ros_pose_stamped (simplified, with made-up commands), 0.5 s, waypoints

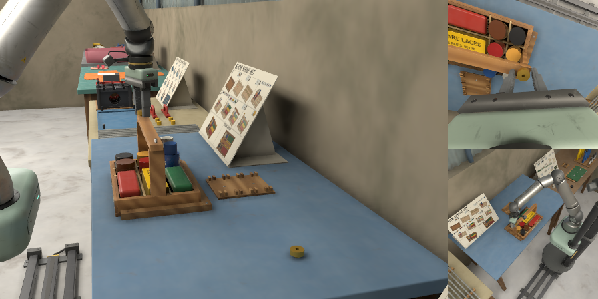R 406 341 177, 0 0 -100, -35 94 0, 35. Base. Camera 287 -946 441, 26 92 -28, 96 -27 0
pose: {position: {x: 0.4061, y: 0.3414, z: 0.1775}, orientation: {x: 0.176, y: -0.984, z: -0.001, w: 0.002}}
gripper: {position: 0.0349}
base: {forward: 0.0000, left: 0.0000, turn_left: 0.000}

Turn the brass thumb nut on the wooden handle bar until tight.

pose: {position: {x: 0.4061, y: 0.3413, z: 0.1776}, orientation: {x: 0.174, y: -0.985, z: -0.001, w: 0.002}}
gripper: {position: 0.0000}
base: {forward: 0.0000, left: 0.0001, turn_left: 0.000}
